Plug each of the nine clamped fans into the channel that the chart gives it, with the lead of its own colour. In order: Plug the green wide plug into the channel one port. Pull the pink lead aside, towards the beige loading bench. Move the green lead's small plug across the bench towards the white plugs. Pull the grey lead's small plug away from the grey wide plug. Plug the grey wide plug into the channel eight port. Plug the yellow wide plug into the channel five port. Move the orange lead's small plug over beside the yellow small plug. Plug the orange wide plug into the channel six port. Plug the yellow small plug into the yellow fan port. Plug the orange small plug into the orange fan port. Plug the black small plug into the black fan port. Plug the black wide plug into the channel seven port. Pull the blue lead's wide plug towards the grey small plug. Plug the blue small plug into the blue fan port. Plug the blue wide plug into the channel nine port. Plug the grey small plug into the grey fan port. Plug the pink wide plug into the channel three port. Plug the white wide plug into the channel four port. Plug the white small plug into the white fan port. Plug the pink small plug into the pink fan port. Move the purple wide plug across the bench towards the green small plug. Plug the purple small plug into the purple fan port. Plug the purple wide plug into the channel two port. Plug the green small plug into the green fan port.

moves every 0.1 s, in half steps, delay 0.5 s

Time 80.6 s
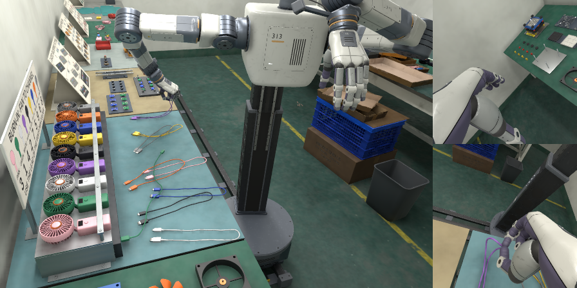C533 R456678618492599515599507508000t518539607i519552608m507545563r490543556l478542551e430573548 L573574421500600500496500600096t515512623i521394624m504394625r487393622l472396602e645554476

R517548505
R508530501
R504512502
hold
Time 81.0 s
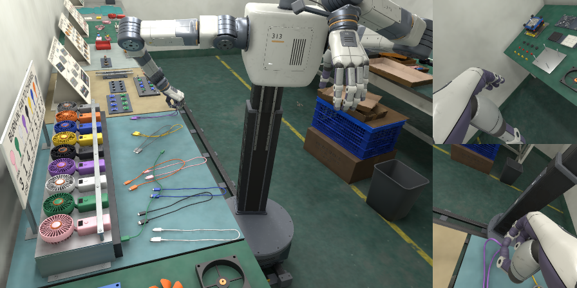C533 R463689621496599510599503511000t518539607i519552608m507545563r490543556l478542551e431582555 L573574421500600500496500600096t515512623i521394624m504394625r487393622l472396602e645554476

hold
hold
hold
Rt500505497i501495497m500500501r500500501l500500501
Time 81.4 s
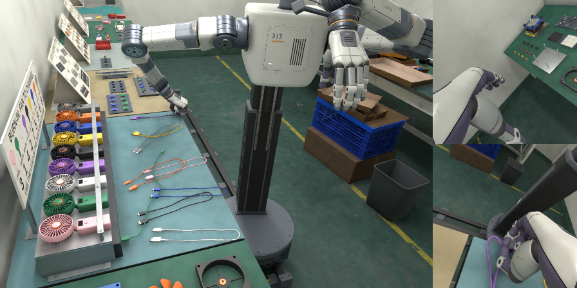C533 R467698622497600508599502512000t518539607i519552608m507545563r490543556l478542551e432589560 L573574421500600500496500600096t515512623i521394624m504394625r487393622l472396602e645554476

Rt500498499i500504498m500500502r500499504l501498503
Rt500491501i499512499m500497507r500498508l501497505
Rt499489501i498513500m500499506r500499505l500499504
Ri498511501m500500506l500499503
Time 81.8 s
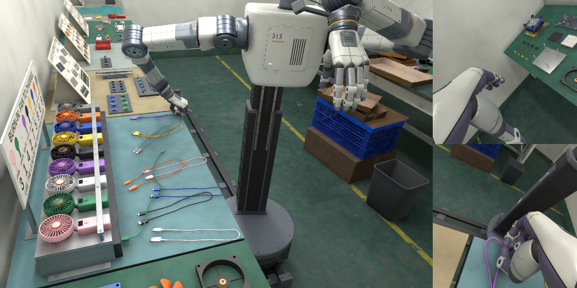C533 R467699622496600508599502512000t518539607i519552608m507545563r490543556l478542551e432589560 L573574421500600500496500600096t515512623i521394624m504394625r487393622l472396602e645554476

Rt500496499i499504500m500501506r500500502
Rl500500502
Ri500499500r500500502l501500502
Rr500500502
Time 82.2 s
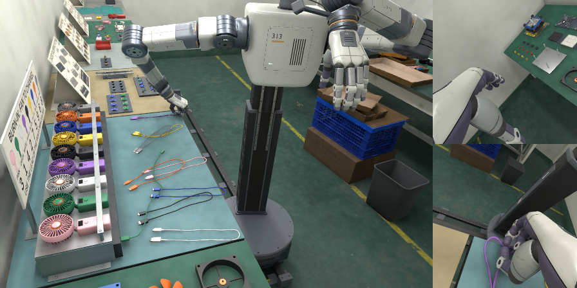C533 R467699622496600509599502512000t518537606i519557607m507544566r490541560l479540554e432589560 L573574421500600500496500600096t515512623i521394624m504394625r487393622l472396602e644554476

Rl501500502
Rr500499501l500500501
hold
hold
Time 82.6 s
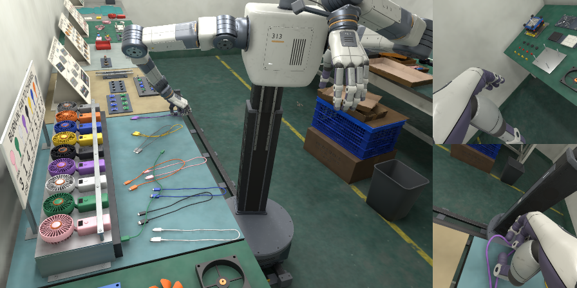C533 R467699622497600509599502512012t517528606i517566608m507544575r490541564l478539558e432589560 L573574421500600500496500600096t515512623i521394624m504394625r487393622l472396602e644554476

R508474501t500499500i500501500
R510450502
R496428498500506500500
R478430490497514501500
R472446490496524505500
R475466491495532507500
R477478492494538508500
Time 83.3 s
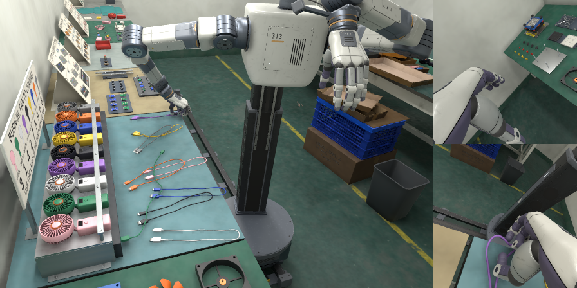C533 R468698622497600508599502512012t518528606i517566608m507544575r490540566l479539560e432588560 L573574421500600500496500600096t515512623i521394624m504394625r487393622l472396602e644554476

R477478492494540508500
R474474491494542508500
R470470489494540508500
R466468487494540508500
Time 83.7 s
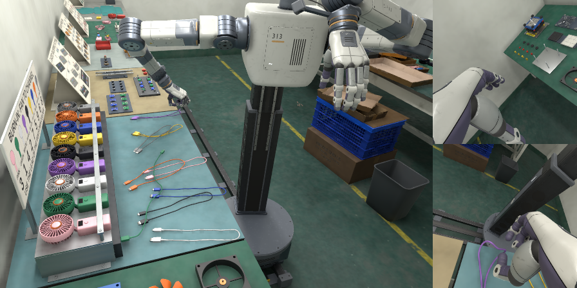C533 R465685621496600508600504504013t518527606i517567608m507544575r490540566l479539560e431581555 L573574420500600500496500600096t515512623i521394624m504394625r487393622l472396602e644554476

R467466486494540508500
R468466488494540508500
R466466487494540508500
R466466487494540508500
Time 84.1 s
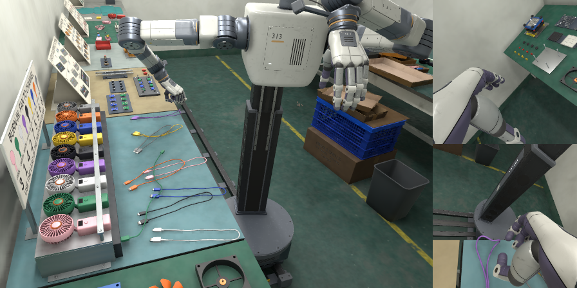C533 R461680619493600506597509477013t518527606i517567608m507544575r490540566l479539560e430580556 L573574421500600500496500600096t515512623i521394624m504394625r487393622l472396602e644554476

R466468487494540508500
R468468488494540508500
R468468488494540508500
R466466487494540508500
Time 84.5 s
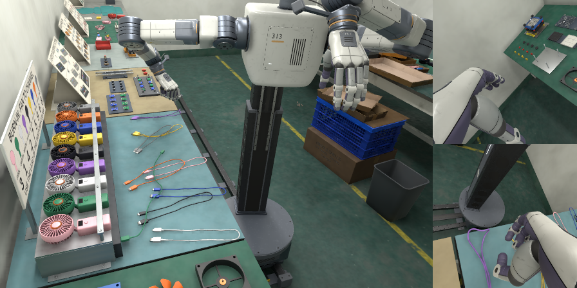C533 R454674617489599505587512452013t518527606i517567608m507544575r490540566l479539560e430579556 L573574421500600500496500600096t515512623i521394624m504394625r487393622l472396602e645554476

R466466487496540509500
R468468488496538509500
R470468489494536508500
R480478491495524507500
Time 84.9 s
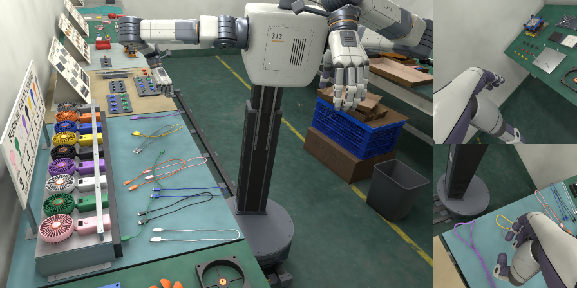C533 R447667614485599506570515430013t518527606i517567608m507544575r490540566l479539560e430579556 L573574421500600500496500600096t515512623i521394624m504394625r487393622l472396602e645554476

hold
hold
hold
R500502500
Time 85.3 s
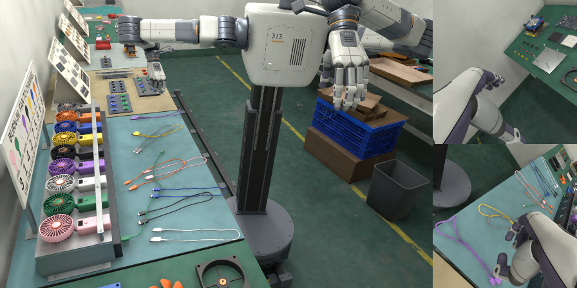C533 R441661612481598507549516414013t518527606i517567608m507544575r490540566l479539560e430578555 L573574421500600500496500600096t515512623i521394624m504394625r487393622l472396602e644554476

R496506494499502502500
R491514485495504507500
R483522473493508512500
R477530462488512517500
R469536451487516520500
